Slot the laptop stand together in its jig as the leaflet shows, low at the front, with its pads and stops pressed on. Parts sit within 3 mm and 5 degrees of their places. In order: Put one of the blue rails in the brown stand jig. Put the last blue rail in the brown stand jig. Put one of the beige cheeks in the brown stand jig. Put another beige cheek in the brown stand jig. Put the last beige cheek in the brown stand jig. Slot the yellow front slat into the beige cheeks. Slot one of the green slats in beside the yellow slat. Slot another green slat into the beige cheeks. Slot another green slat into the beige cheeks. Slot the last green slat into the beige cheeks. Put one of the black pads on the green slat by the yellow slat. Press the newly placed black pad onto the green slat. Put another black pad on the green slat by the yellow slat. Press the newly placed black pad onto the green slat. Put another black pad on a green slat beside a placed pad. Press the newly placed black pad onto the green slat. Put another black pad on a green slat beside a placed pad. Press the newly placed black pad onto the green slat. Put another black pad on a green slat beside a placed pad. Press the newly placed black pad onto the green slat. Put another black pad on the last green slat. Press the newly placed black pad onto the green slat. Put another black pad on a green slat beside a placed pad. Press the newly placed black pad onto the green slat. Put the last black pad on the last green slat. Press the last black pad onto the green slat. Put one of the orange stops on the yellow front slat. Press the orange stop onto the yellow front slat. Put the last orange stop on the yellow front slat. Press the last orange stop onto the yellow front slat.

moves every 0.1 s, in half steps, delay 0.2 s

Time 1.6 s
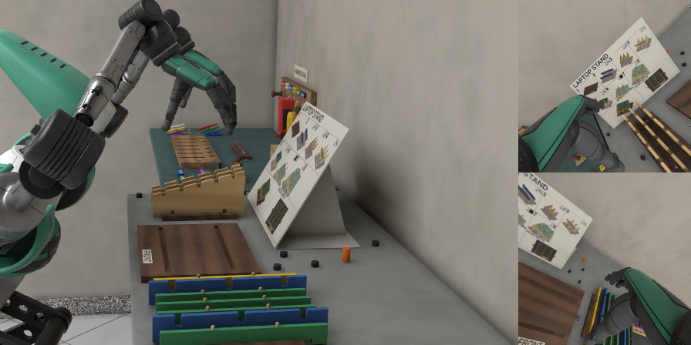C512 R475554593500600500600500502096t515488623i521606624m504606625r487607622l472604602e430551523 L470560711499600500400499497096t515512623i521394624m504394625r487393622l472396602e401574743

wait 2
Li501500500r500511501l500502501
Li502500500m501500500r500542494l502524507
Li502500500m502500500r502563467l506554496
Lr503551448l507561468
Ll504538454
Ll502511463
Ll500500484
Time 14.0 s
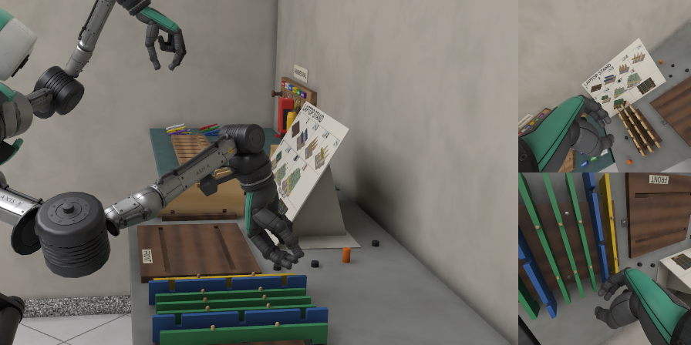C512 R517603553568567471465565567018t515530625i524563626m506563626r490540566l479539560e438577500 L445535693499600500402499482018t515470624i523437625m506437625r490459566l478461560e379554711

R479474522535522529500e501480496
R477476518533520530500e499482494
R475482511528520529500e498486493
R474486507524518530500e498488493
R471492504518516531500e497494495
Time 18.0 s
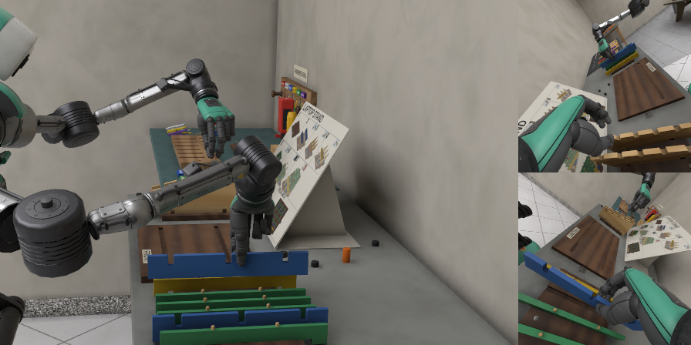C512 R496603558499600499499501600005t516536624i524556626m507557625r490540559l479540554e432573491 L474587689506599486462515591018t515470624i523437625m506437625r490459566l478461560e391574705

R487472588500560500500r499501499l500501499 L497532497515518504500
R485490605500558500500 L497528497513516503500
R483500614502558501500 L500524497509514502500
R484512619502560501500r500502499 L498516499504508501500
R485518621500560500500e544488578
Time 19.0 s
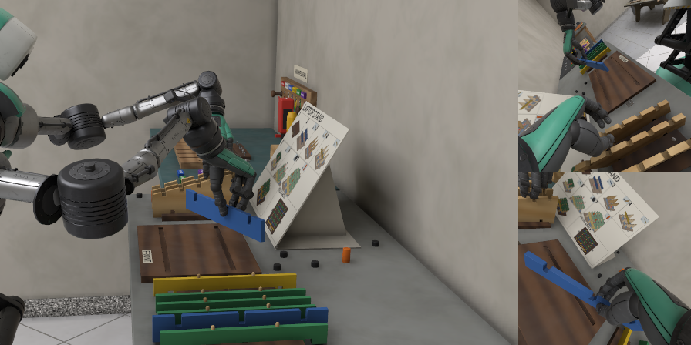C512 R488599608497600500588502547005t516536624i524556626m507557625r490543556l478541551e445567517 L473597688500600500482500598018t515470624i523437625m506437625r490459566l478461560e395575703

R496558530500536500500
R498540512500520500500
R499516502
hold
hold
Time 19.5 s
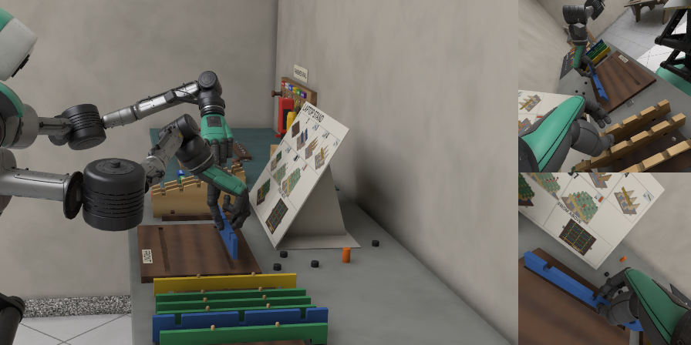C512 R487610618498600501599502517005t516536624i524556626m507557625r490543556l478541551e447570529 L473597688500600500482500598018t515470624i523437625m506437625r490459566l478461560e395575702

hold
hold
R499508504498502499500
R499516510496504499500
R499518510496504499500
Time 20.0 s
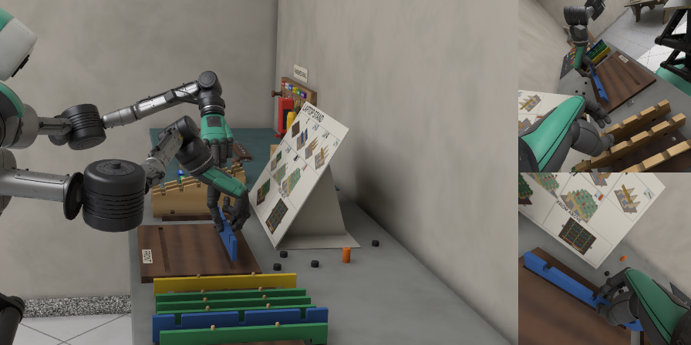C512 R487610618498600501599502517005t516536624i524556626m507557625r490543556l478541551e447570529 L473597688500600500482500598018t515470624i523437625m506437625r490459566l478461560e395575702

R500514503
R498508499500498500500
R498502499500496500500
R499500502500494500500
R499500502500494500500
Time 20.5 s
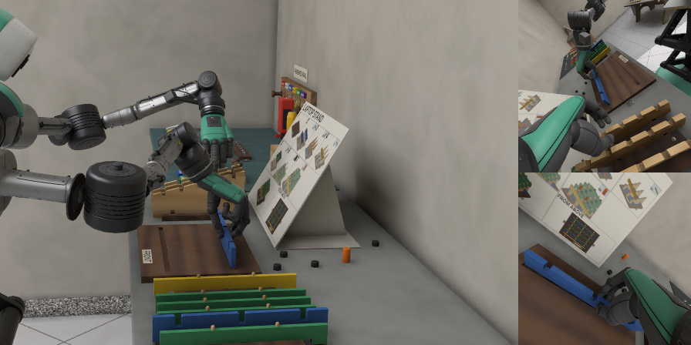C512 R487614619498600499599502516005t516536624i524556626m507557625r490543556l478541551e447572531 L473597688500600500482500598018t515470624i523437625m506437625r490459566l478461560e395575702

R499500502500498500500
R499502504503502500500
R499506502504504501500e500498497
R498508499507504501500
R501506496507502501500t502509498i498493498m499496499
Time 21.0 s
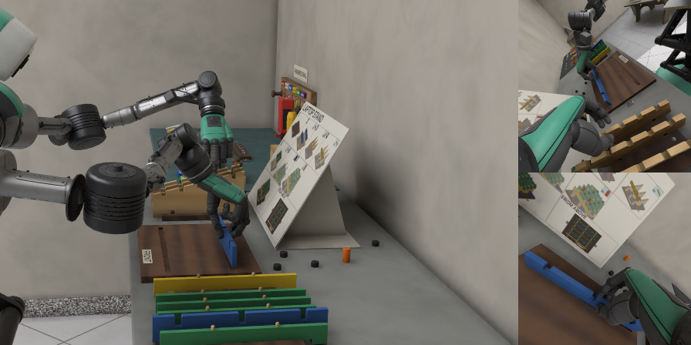C512 R487615620498600500599502517005t516536624i524556626m507556625r490543556l478541551e447572531 L473597688500600500482500598018t515470624i523437625m506437625r490459566l478461560e395575702

R501508496
R501504496503500500500
R498504499
hold
hold
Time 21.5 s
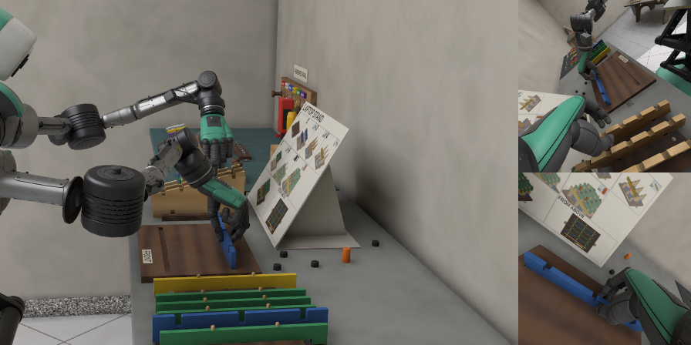C512 R487616619498600504599501516005t516536625i524556626m506556626r490543556l478541551e446573529 L473597688500600500482500598018t515470624i523437625m506437625r490459566l478461560e395575702

R500500500
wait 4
R500500500
hold
hold
Rt501507498i499496499m500498499
Rt500502500i500499500m500499500
Rt500499500i500501500m500501500
Rt500499500i500501500m500501500
Rt500498500i500502500m500502500
Rt500498500i500503500m500503500
Rt500496500i500505500m500504500r500499502l500499502
Rt500498499i500504499
Rr500498506l500498505
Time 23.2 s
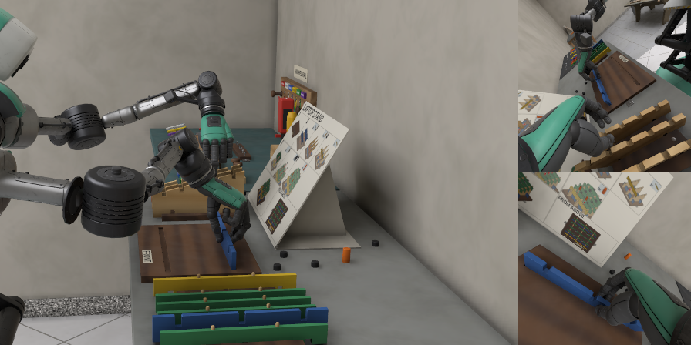C512 R487616619498600504599502516011t516533625i524559626m506559626r490543556l478541551e446573529 L473597688500600500482500598018t515470624i523437625m506437625r490459566l478461560e395575702

Rt500501499r500499504
R500492500t500499500i500502500m500502500
R497472500500496500500r500500502l501500502
R497452497500490500500r500500502
R502444476500478500500r500500502l501500502
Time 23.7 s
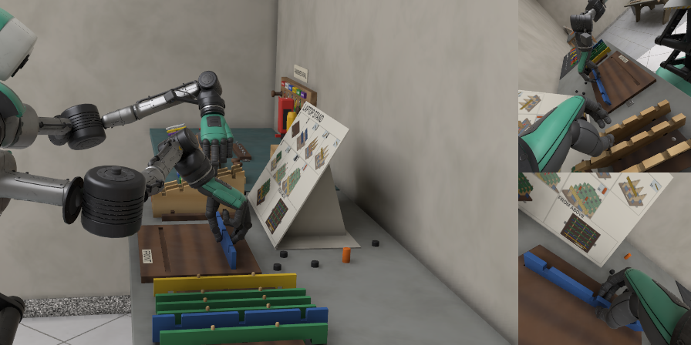C512 R487615619498600504599502516017t516531624i524563625m506562626r490541562l478539556e447572529 L473597688500600500482500598018t515470624i523437625m506437625r490459566l478461560e395575702

R509446445500468500500r500500502l500500502
R516452412500460500500
R518462388498452499500e468490385
R518474372497446500500r500499501e456494380
R520480366500444500500e447498386
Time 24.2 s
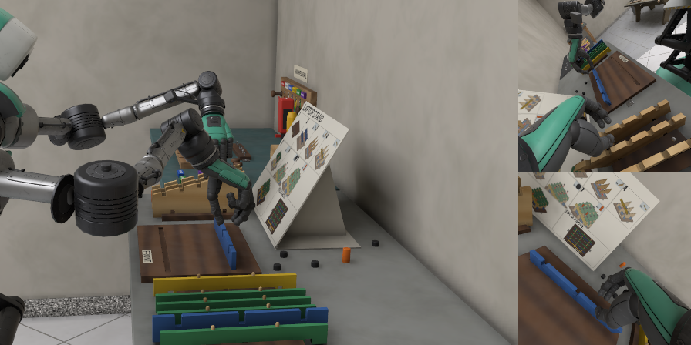C512 R489603607497600503591501541018t515531625i524564625m506563626r490541565l478539559e443569511 L473597688500600500482500598018t515470624i523437625m506437625r490459566l478461560e395575702

R520488363500442500500
R521492362498440499500
R520496363498440499500
R520500363500440500500
R520504363500440500500
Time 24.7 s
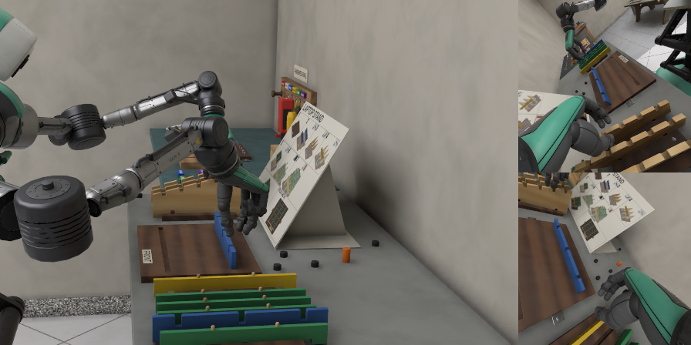C512 R495599572498600500560501580018t515530625i524564625m506563626r490540566l478539559e430569487 L473597688500600500482500598018t515470624i523437625m506437625r490459566l478461560e395575702

R523508363498440499500e486498486
R522512365498442499500
R520514373498446499500
R516524393498450499500
R513530419497456500500
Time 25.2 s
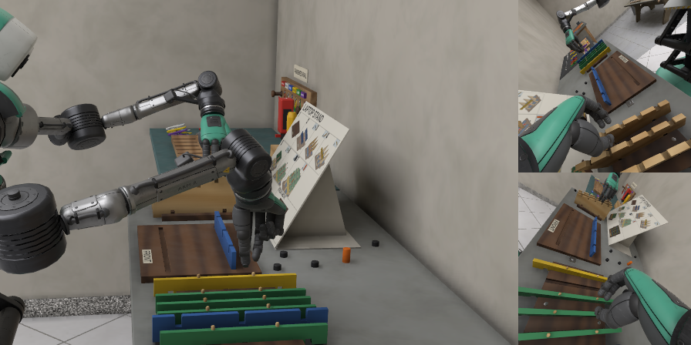C512 R501600537498600500513500599018t515530625i524564625m506563626r490540566l478539559e426570483 L473597688500600500482500598018t515470624i523437625m506437625r490459566l478461560e395575702

R506538455497466500500
R502540486497478500500
R499528502
hold
hold
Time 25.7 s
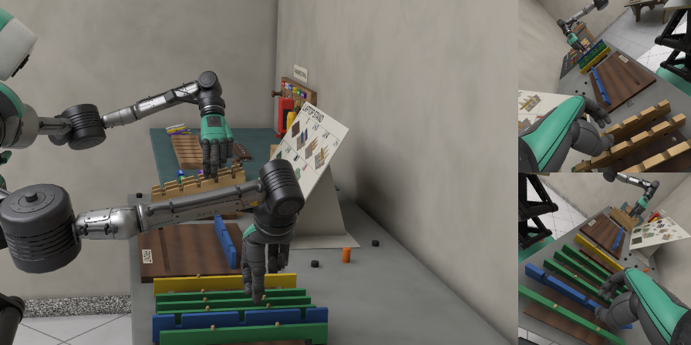C512 R503608523499600500484500599018t515530625i524564625m506563626r490540566l478539559e430571487 L473597688500600500482500598018t515470624i523437625m506437625r490459566l478461560e395575702

R500502500
R502512501
R502522501
R502530501
R500532500t500503500i500497500m500496500
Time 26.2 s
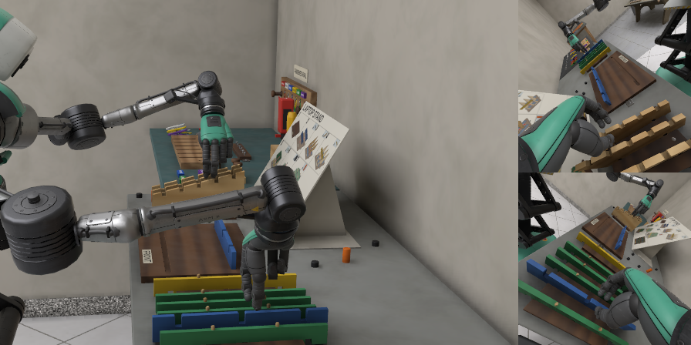C512 R503610523499600499483501599018t515530625i524564625m506563626r490540566l478539559e430572488 L473597688500600500482500598018t515470624i523437625m506437625r490459566l478461560e395575702

R500526500t500505500i500495500m500494500
R500514500t499505500i500495500m500494499
R500504500t499505500i500494500m500494499
Rt500505500i500495500m500494500
Rt500500499i500494500m501500500
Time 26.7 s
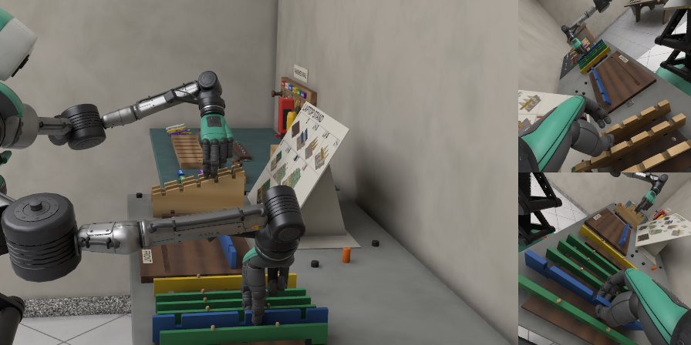C512 R503617523498600499483501599010t515534625i524559626m506558626r490540566l478539559e430575488 L473597688500600500482500598018t515470624i523437625m506437625r490459566l478461560e395575702

Rt500504499i500498499m500499499
Rt501509497i499497498m500497497r500500498l501500499
Rt501511497m500496498r500500497l501500497
hold
R500494500i499496498r500500497l501500497
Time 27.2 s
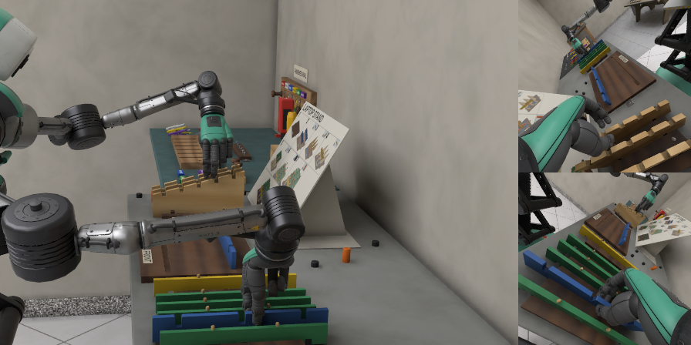C512 R503617523499600499483501599006t515536625i524556625m506556625r490540565l479539559e430575488 L473597688500600500482500598018t515470624i523437625m506437625r490459566l478461560e395575702

R498468499500498500500m499495498r500500497l501500498e503482500
R496440502i499495499l500500498
R482418516500508500500r500500497l500500498
R465416536500520500500
R450424563500534500500m500496498r500501498l500501498
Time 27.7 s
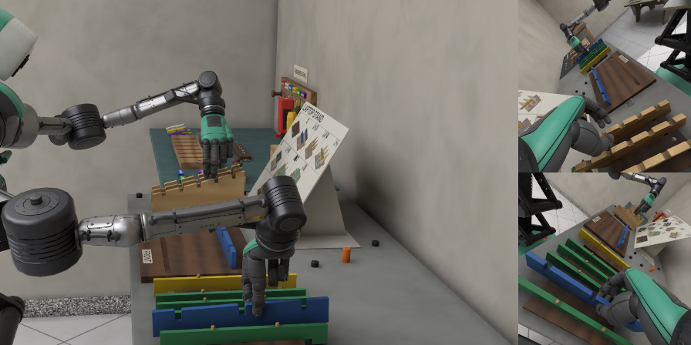C512 R503611523499600499482501598005t515536624i524556625m506556625r490540561l479539555e430572488 L473597688500600500482500598018t515470624i523437625m506437625r490459566l478461560e395575702

R441444586502548501500
R436464608502556501500e456488459
R437480619502558501500r499501499l500501499e469488472
R438492625502558501500e485492487
R439498626502560501500e503494503
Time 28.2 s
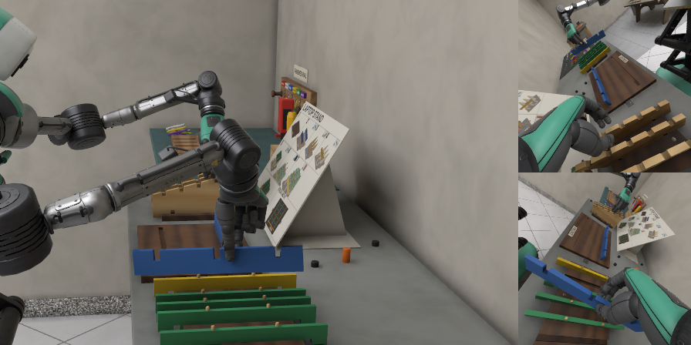C512 R489595543499600498520502598005t515536625i524556626m506556625r490541558l479540553e420568477 L473597688500600500482500598018t515470624i523437625m506437625r490459566l478461560e395576702

R438504628502560501500r500501499
R438510628502560501500
R442514626503560500500
R443516624503560500500
R443520624503560500500e581498606
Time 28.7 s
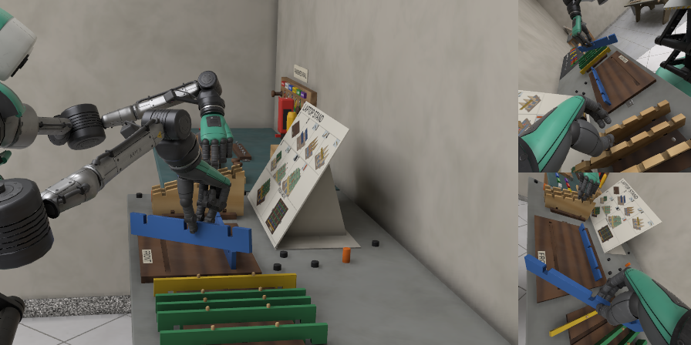C512 R473595576498600499566502575005t515536625i524556626m506556625r490542557l478541552e427567484 L473597688500600500482500598018t515470624i523437625m506437625r490459566l478461560e395575702

R444524623503560500500e578496628
R450530610503558500500e565500637
R458536595502554501500e548506633
R470546564502540501500
R482548537500524500500
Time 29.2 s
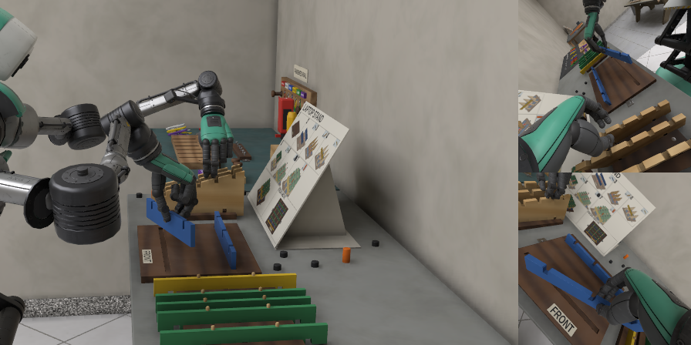C512 R459602606499600502595501532005t515536625i524556626m506556625r490542557l478541552e445568515 L473597689500600500482500598018t515470624i523437625m506437625r490459566l478461560e395575702

R493534512500512500500
R497512503
hold
hold
R500508500504500498500
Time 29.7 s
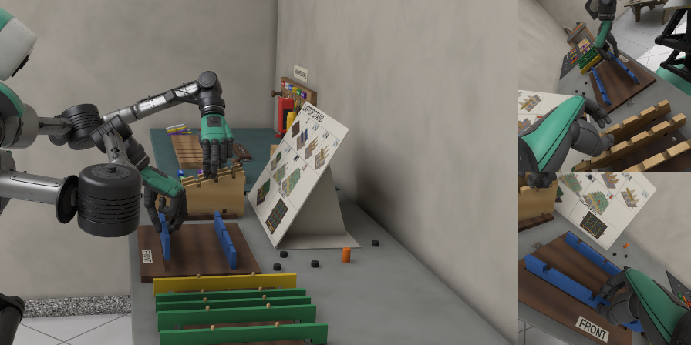C512 R456610613499600502599501517005t515536625i524556626m506556625r490542557l478541552e446571523 L473597688500600500482500598018t515470624i523437625m506437625r490459566l478461560e395575702

R502518501507502495500
R502520501505502497500
R499514502
R499508502500498500500
R500502500500496500500
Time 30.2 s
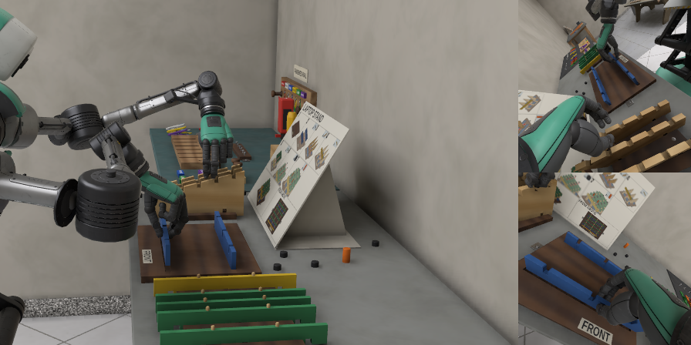C512 R456613613500600506599499516005t515536625i524556626m506556625r490542557l478541552e446573522 L473597688500600500482500598018t515470624i523437625m506437625r490459566l478461560e395575702

R500500500500494500500
R497500500500494500500
R499500502500498500500
R500502503503502500500
R500506503504504501500
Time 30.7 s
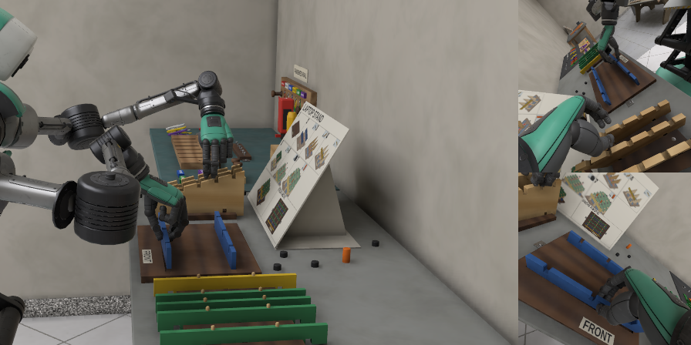C512 R456614613500600505598499520005t515536625i524556626m506556625r490542557l478541552e445573521 L473597688500600500482500598018t515470624i523437625m506437625r490459566l478461560e395575702

R498508499504504501500
R498508496506502499500
R499510494506500499500
R500506497504500501500
hold
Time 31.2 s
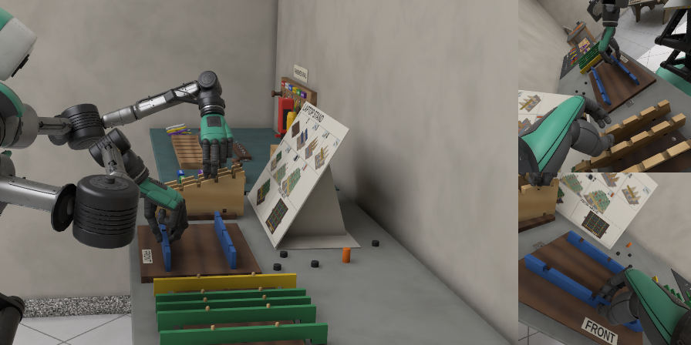C512 R456616614500600509599498517005t515536624i524556626m506556625r490542557l478541552e445575520 L473597688500600500482500598018t515470624i523437625m506437625r490459566l478461560e395575702

hold
R500500500500500500500
hold
hold
hold
R500498500
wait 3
Rt500508497m500497499r500501499 L498500499
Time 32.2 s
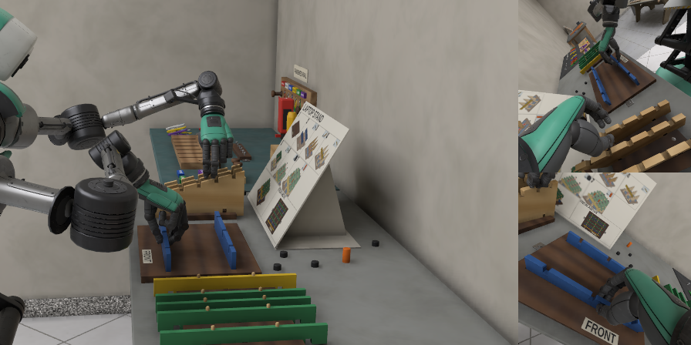C512 R456616613500599511599498517005t515536624i524556626m506556625r490542557l478541552e445575519 L473597688500600500482500598018t515470624i523437625m506437625r490459566l478461560e395575702

Rt500504499i500498499m500499500 L498506496
Rt500499500i500501500m500500499r500499500 L499512492
Rm500501500r500499500 L499522494499502502500
Rt500499500i500502500m500502500 L500530497t500497500i500502500m500503500
R500500500t500498500i500502500m500502500 L500526500t500495500i500504500m500505500
Rt500497500i500504500m500503500 L498514499t500495500i500504500m500505500
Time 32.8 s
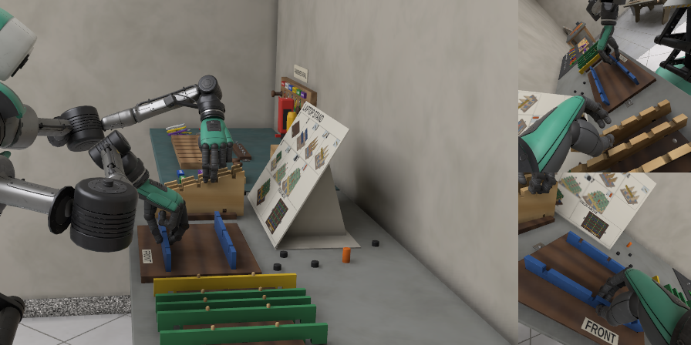C512 R456616613500599511599498517008t515534625i524557626m506558625r490542557l478541552e445575519 L473602687499600499483500599017t515469624i523437625m506437625r490459566l478461560e395577702

L498506499t500495500i500505500m500505500
R498500499t500499500i500503500m500502500r500499502l500499502 Lt500496500i500505500m500505500
Rr500499506l500499504 Lt500499500i500505500m500503500
R500496500t500499500i500502500m500502500l500499503 Li500502500
R499478502500496500500m500502500l501498503 Lt501492498i500502499m500503498l501500499
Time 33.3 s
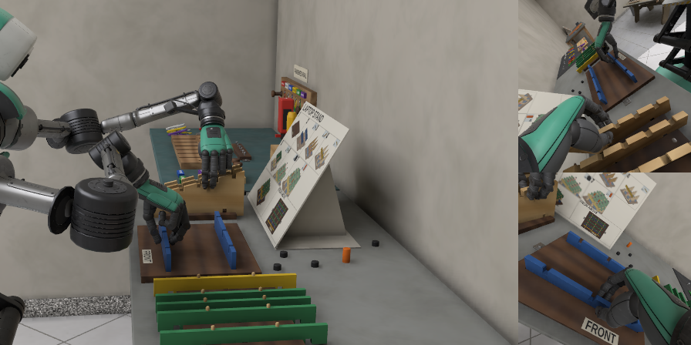C512 R456616613500599511599498517015t515532625i524562626m506561625r490541559l478540554e445575519 L473604687499600499483500598006t515465625i524443626m506444626r490459566l478461560e394578702

R500458500500490500500m500502500r500500502l501499503 Lt502485495i499504498m500506497r500500497l501500497
R506448489497480500500t500499500r500500502l501499503 Lt502481493i499507497m500508496
R516450477497470500500r500500502 L500494500t502483494r500500497
R528460463497460500500r500500502l500500502 L504474498i498508497m499509496r500500497l500500498
R540470452498452499500r500500502 L506452492500498497500l500500498
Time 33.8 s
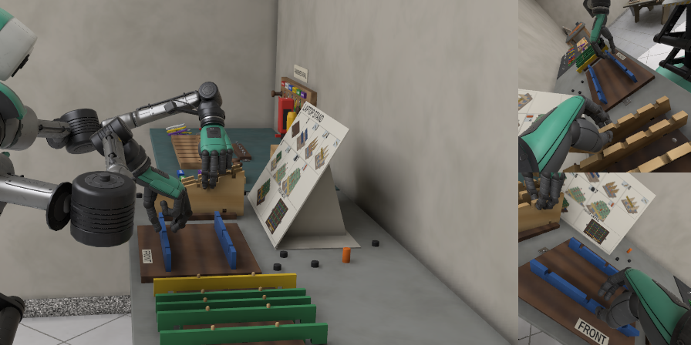C512 R458607612499600509595499530018t515531625i524563626m507563625r490540564l479538558e444572515 L473604687499600499483500598004t515463624i524444625m507444626r490460563l479461557e394578702

R549478442497446500500e465488414 L507440464r500500497l500499498
R554484435497444500500e462490421 L505440434500500500500r500500497l501499498
R558488431498442499500 L505448403
R560494428498442496500 L506458383t501483494r500499497l500499498
R561498426498442496500 L507468370e530498476
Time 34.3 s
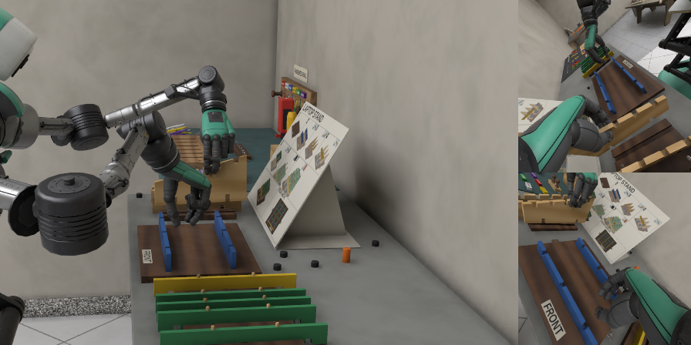C512 R470601597495600505572500570018t515530625i524563626m507563625r490540566l479539559e436569495 L475591675500600500482500598004t515463624i523444625m506444626r491460559l479460554e398575700

R561502426497440497500 L508472366e536496470
R560506428497440497500 L507476363r499499499l500499498e539498462
R556510432498440496500 L507482363e544496456
R550512437498442496500 L507488363
R546514445498446496500 L507490363
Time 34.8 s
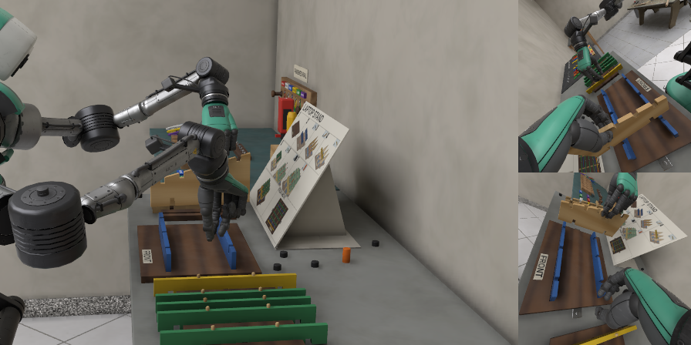C512 R484602580496600501533500595018t515530625i524563626m507563625r490540566l479539559e432571490 L477585645500600500482500598004t515463624i523444625m506444626r490458556l478458551e406575694

R540520452498450496500 L506494365
R531528463498456496500 L507498370
R515534479500468497500 L505508385
R505536494498480499500 L505516403
R500524500498490499500 L503526437499500502500
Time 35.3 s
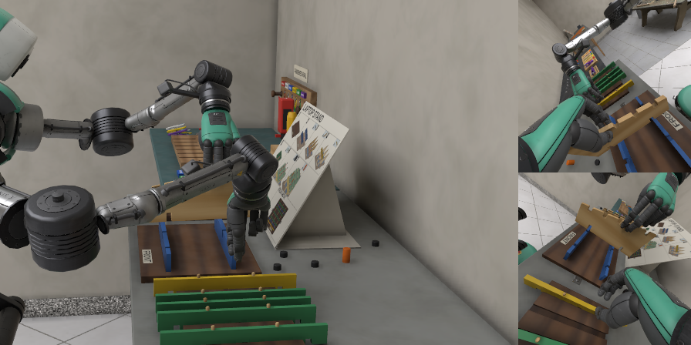C512 R495608568498600500489500599018t515530625i524563626m507563625r490540566l479539559e435573495 L479583610499600500482500598004t515463624i523444625m506444626r490458556l478458551e417574679

L501530467e505508488
L499522489
hold
hold
hold
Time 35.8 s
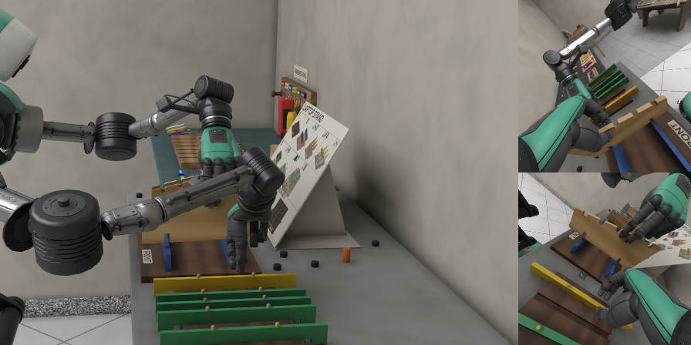C512 R495612567499600499483500599018t515530625i524563626m507563625r490540566l479539559e436575497 L480589599499600500482500598004t515463624i523444625m506444626r490458556l478458551e421575671

L502506501497506500500
L503512503494510501500
L503520503
L502524501
L499526502
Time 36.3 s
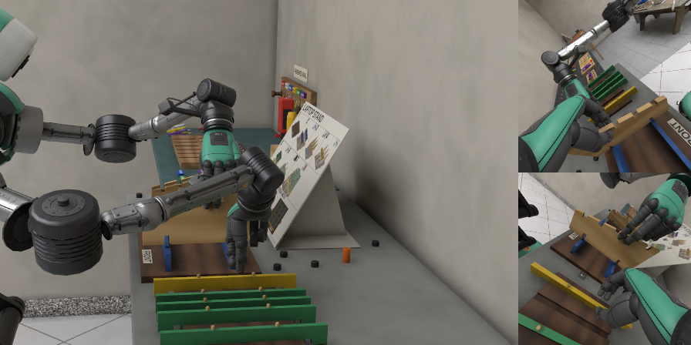C512 R495612567499600499483501599018t515530625i524563626m507563625r490540566l479539559e436575497 L481592599498600497486502599004t515463624i523444625m506444626r490458556l478458551e421577671

L499526502
L499524502
L498524499
L498524499
L500520500
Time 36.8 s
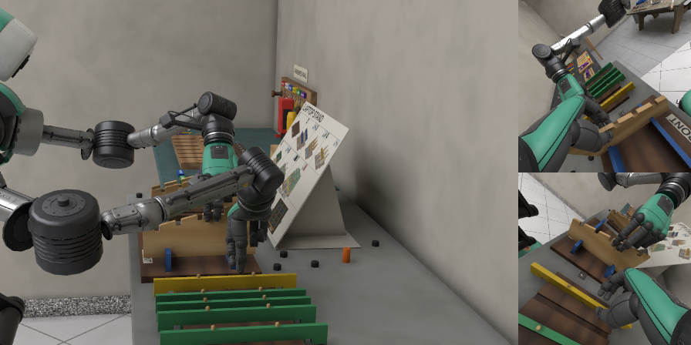C512 R495612567499600499483501599018t515530625i524563626m507563625r490540566l479539559e436575497 L481598599499600498486502599004t515463624i523444625m506444626r490458556l478458551e420580672

L499512502t500484494m500508496r500499499
hold
hold
hold
Lt500492497i500504498m500504498
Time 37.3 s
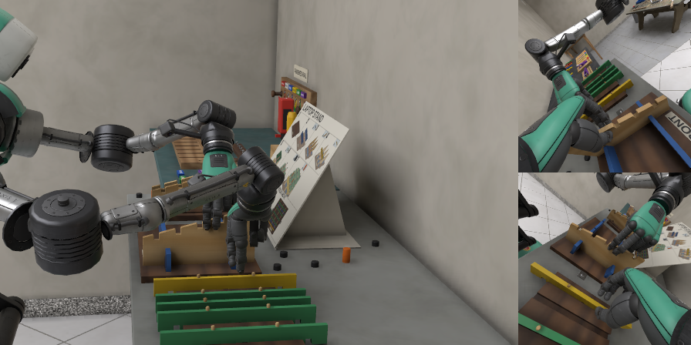C512 R495612567499600499483501599018t515530625i524563626m507563625r490540566l479539559e436575497 L480602599499600497486502599004t515463624i523444625m506444626r490457556l478458550e419582672

Lt500501500i500501500m499500500
Li500499500m500499500
Lt500501500i499498500m500498500
Lt500501500i500497500m500498500
Lt500502500i500497500m500497500
Lt500503500m500497500
Lt500502500m500497500r500501502l500501501
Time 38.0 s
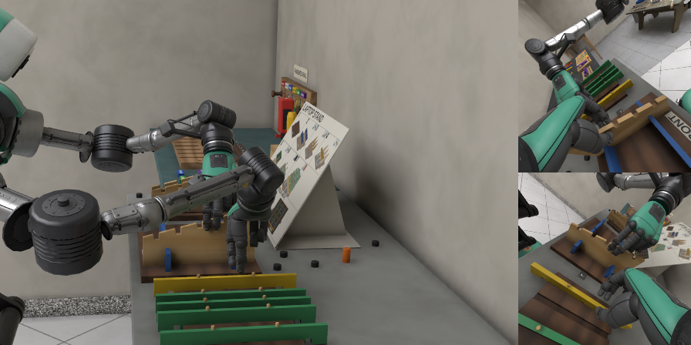C512 R495612567499600499483501599018t515530625i524563626m507563625r490540566l479539559e436575497 L480602599498600498486502599010t515466624i523440625m506441626r490457555l478458550e419582672

Li500499500r500502506l501502505
Lr500501505l500502504
L500482500t500502500i500498500m500498500r500502504l500502506
L498450499r500501505l500501504
L497426513500502500500l501501504
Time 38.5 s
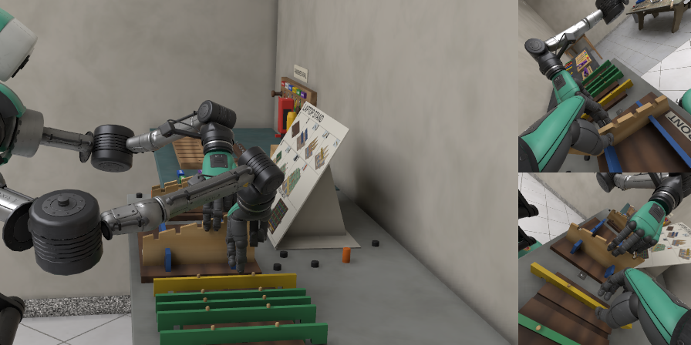C512 R495612567499600499483501599018t515530625i524563626m507563625r490540566l479539559e436575497 L480601599498600498486502599015t515468624i523439625m506438626r490459561l478460555e419582672

L495422537r500499503l501500502
L492434572r500500502
L491450599r500500501e478478552
L490468619500498500500e469482562
L489480629
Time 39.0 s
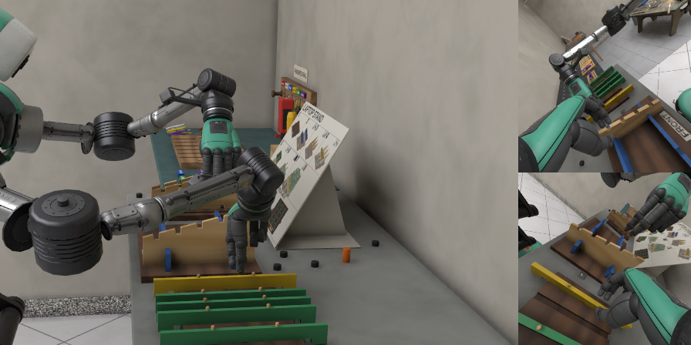C512 R495612567499600499483500599018t515530625i524563626m507563625r490540566l479539559e436575497 L479585609499600497487502599017t515469624i523437625m506437626r490460566l479461559e419575675

L490492634503498500500
L490502637
L490508637503498500500
L490512637
L490516637
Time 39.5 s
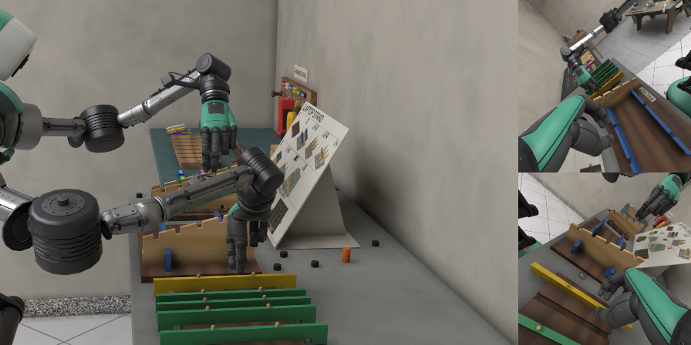C512 R495612567499600499483500599018t515530625i524563626m507563625r490540566l479539559e436575497 L476582646500600498485502599017t515469624i523437625m506437626r490460566l479461559e407574693

L491518636503498500500e463490535
L490520634503496500500e467488530
L491522633e474488522
L491526620e483490514
L492530600503498500500
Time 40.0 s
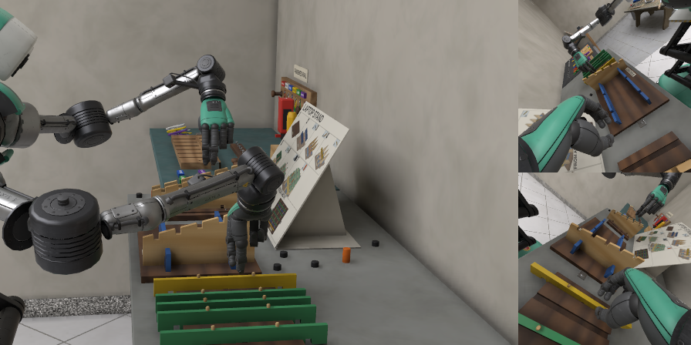C512 R495612567499600499483500599018t515530625i524563626m507563625r490540566l479539559e436575497 L473587681500600499484501599017t515469624i523437625m506437626r490460566l479461559e398573701

L495534566
L497540531
L499534507
L500518500
hold
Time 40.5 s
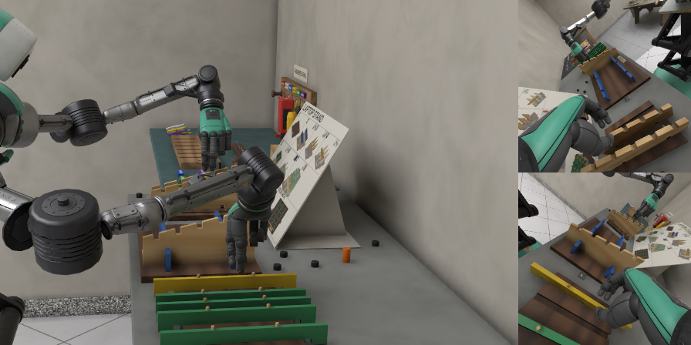C512 R495612567499600499483501599018t515530625i524563626m507563625r490540566l479539559e436575497 L472596696500600499483501598017t515469624i523437625m506437626r490460566l479461559e395573703

hold
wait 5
L497506500
L494516501502500501500
L494526501
L497532500t500497500i500503500m500504500
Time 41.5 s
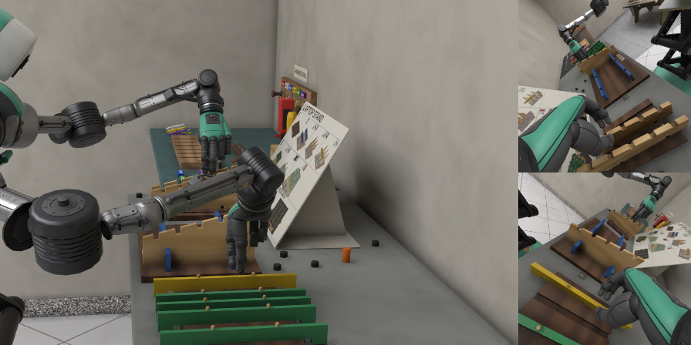C512 R495612567499600499483501599018t515530625i524563626m507563625r490540566l479539559e436575497 L472598696500600500483500598017t515469624i523437625m506437626r490460566l479461559e395574703

L499526502t500495500i500505500m500506500
L500514500t500495500i500505500
L500504500t500495500i500505500m500506500
Lt500495500i500505500m500506500
Lt500500499i500506500m500501499
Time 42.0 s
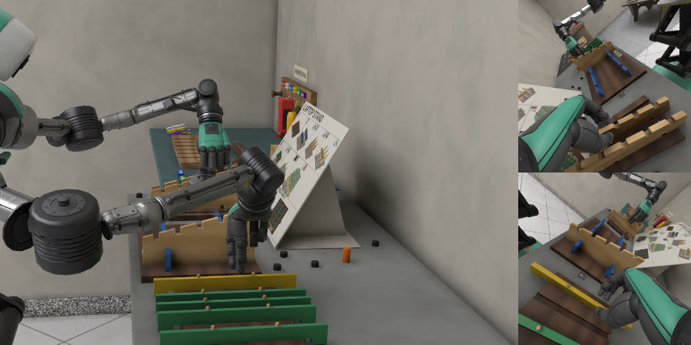C512 R495612567499600499483501599018t515530625i524563626m507563625r490540566l479539559e436575497 L471603696499600500483500598008t515465625i523442626m506442626r490460566l479461559e394577703

Lt501495498i500502499m500503498
Lt502487496i499504498m500505497r500499498l500500498
Lt502481494i498506497m500507497r500500497
Lt502482494i498507497r500500497l501500497
L498494499i498508497m499509496r500500497
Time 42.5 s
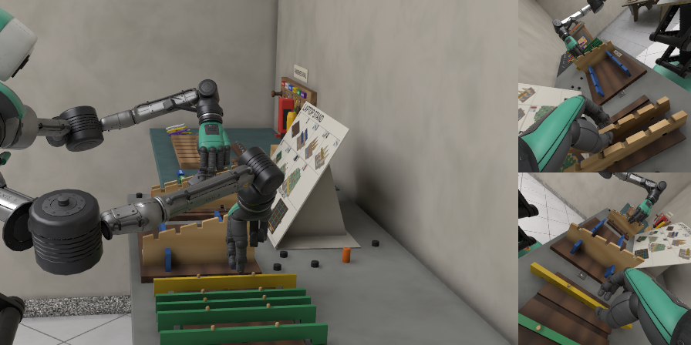C512 R495612567499600499483501599018t515530625i524563626m507563625r490540566l479539559e436575497 L471603696499600500483500598004t515464624i524444626m506444626r490460564l479461558e394577703

L498474499r500500497l501499498
L501450493r500500497l500500498
L501438467r500500497l500500498
L503442437
L503450406m500508496r500499497l500499498e509494495
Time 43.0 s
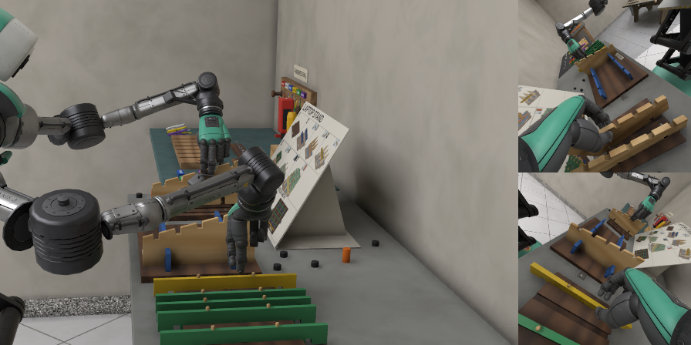C512 R495612567499600499483501599018t515530625i524563626m507563625r490540566l479539559e436575497 L471597695500600500483500598004t515463624i523444626m506445625r490460560l479461555e394575703

L505458385e513498490
L505466372e521502484
L508472366t501483494r499499499l500499499e529504475
L507478363499498502500e536504470
L507482363e538506464
